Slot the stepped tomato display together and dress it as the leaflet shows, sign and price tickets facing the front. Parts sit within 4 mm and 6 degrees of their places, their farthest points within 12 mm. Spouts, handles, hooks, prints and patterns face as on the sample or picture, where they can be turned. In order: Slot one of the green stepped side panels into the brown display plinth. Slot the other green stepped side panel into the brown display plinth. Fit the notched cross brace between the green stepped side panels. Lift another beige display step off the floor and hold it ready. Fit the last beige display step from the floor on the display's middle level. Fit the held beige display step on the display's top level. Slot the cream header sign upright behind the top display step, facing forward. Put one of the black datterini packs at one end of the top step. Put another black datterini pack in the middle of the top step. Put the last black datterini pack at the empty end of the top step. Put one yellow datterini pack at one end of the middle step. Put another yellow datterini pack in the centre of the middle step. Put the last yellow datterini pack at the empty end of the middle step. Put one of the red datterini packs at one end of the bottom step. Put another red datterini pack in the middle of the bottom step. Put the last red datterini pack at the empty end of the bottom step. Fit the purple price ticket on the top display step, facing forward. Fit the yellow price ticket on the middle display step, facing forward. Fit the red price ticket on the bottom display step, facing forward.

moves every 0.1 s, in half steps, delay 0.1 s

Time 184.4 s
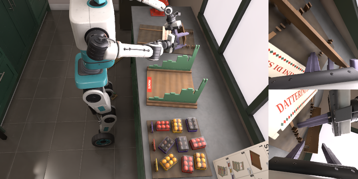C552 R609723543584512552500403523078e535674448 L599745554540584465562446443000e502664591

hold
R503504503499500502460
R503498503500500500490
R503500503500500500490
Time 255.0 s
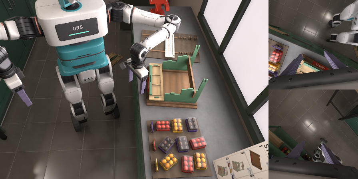C552 R382688379500600501436499576076e314629408 L512718424500600500442500582100e559653484

B469500500
B462500500
B455500499
B450500499
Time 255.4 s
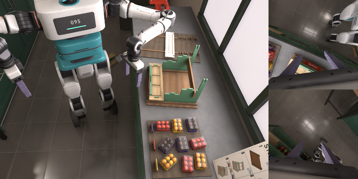C552 R376688394500600501436499577076e307629423 L506718440500600500442500582100e552653499

B446500500
B441500500
B437500500
B434500500
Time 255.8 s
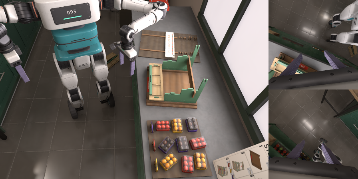C552 R366688418500600501436499577076e298630448 L496718464500600500442500582100e543653523

B432500500
B431500500
B431500500
B431500500
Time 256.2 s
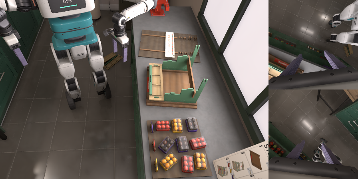C552 R354688447500600500436500577076e286629476 L484718492500600500442500582100e531653551

B431500500
B433500500
B436500500
B440500500
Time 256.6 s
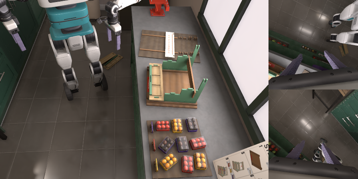C552 R343688475500600500436500577076e274630504 L473718520500600500442500582100e520653579

B444500499
B448500499
B454500500
B460500500
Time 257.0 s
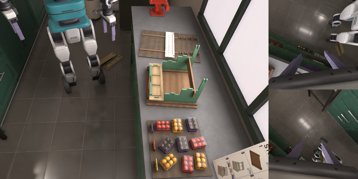C552 R334688497500600500436500577076e265630526 L464718542500600500442500582100e511653600

B466500500
B473500500
B480500500
B488500500
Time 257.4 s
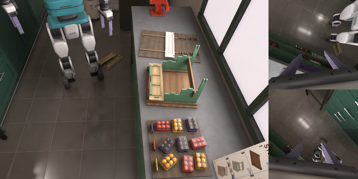C552 R329688508500600500436500577076e261630537 L459718553500600500442500582100e506653612

B495500501
B499500505
B500500515
B500500527
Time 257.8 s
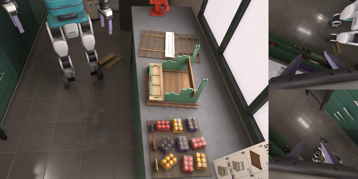C552 R331688508500600500434500575076e262630536 L460718556500600500441500581100e506653616

R503498500 L501500502 B500500538
B500500547
L501502502500498500500 B500500556
B500500564
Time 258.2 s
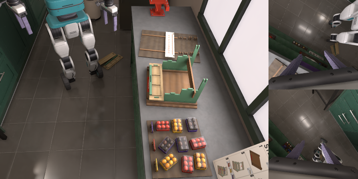C552 R348688504500600500424499565076e275629522 L468718570500600500429500571100e505653635

L501500502 B500500570
R503500501 B500500573
B500500575
R500500500 B500500576
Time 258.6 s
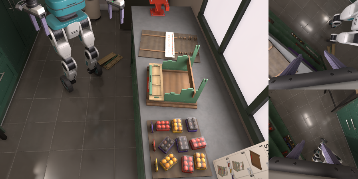C552 R374688502499600500412499547076e300629503 L477718593500600500415500553100e498653665

B500500575
B500500571
B500500566
B500500560
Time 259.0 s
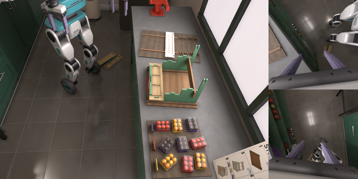C552 R400688506499600500403499526076e328629490 L481718618500600500406500533100e485653693

B500500553
B500500543
B500500533
R498500498 L500500498 B500500522
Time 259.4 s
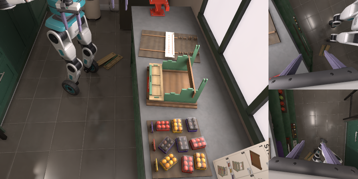C552 R416688511499600500401499512076e346629486 L480718633500600500402500520100e474653708

B500500510
R498500500 L500500498500502500500
hold
L500500498500500500500
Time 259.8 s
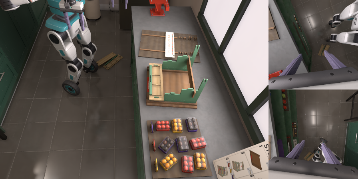C552 R418688512499600500401499511076e348629485 L480718635500600500402500519100e473653710

R500500500 L500500500
hold
hold
L499512508
L498528520500502500500
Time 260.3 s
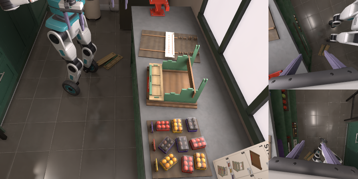C552 R417688512500600500401500511076e348629485 L480718635500600500402500519100e472653710

L494548536500506500500
L491568549500508500500
L491586561500508500500
L489596569500510500500
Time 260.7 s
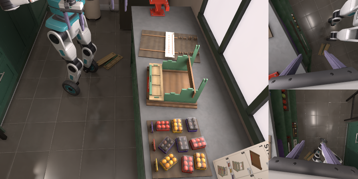C552 R418688512500600500401500511076e348629485 L478731644500600500403500523100e466657719

L488598571500510500500
L491598569500510500500
L491600569500510500500
L488600571500510498500
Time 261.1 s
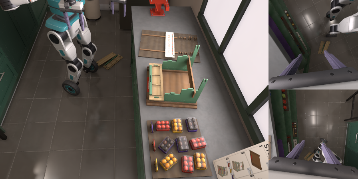C552 R417688512500600500401500511076e348630485 L476753659500600500405500531100e457660728

L484598571500510498500
L479596568500512500500
L467592563498514498500
L453588559498516496500e487510507
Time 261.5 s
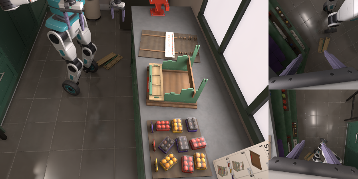C552 R418688512500600500401500511076e348630485 L472775675500600500408500539100e451663732

L442586556498516496500
L434584551498518496500
L430584553498520498500
L430584551496518498500
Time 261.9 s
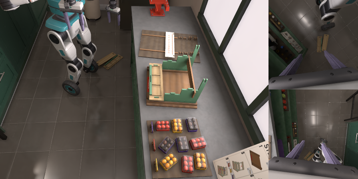C552 R418688512500600500401500511076e348629485 L458795687503600498414503551100e449668732

L430584551496518496500
L430584551498520496500
L432584551498518496500
L432582549498516496500
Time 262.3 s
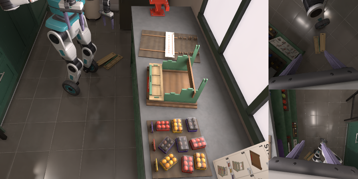C552 R418688512500600500401500511076e348629485 L443814699505600496423506563100e444679730

L431582545498514496500
L433580539498510498500
L434574535
L438568530500502498500
